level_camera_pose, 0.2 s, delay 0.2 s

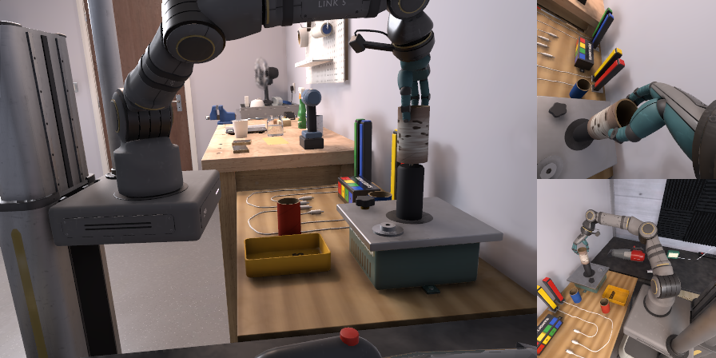R 259 64 701, 0 100 0, 61 0 79, 47, tips 13 9 105, 18 69 105, 4 69 105. Base. Camera 365, -1 24 97, 100 5 0
R565516425500600500561500579047t500500500i500500500m500500500 B500500500

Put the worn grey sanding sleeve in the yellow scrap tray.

R553509427500600500557500582032t501517498i500490499m500494499
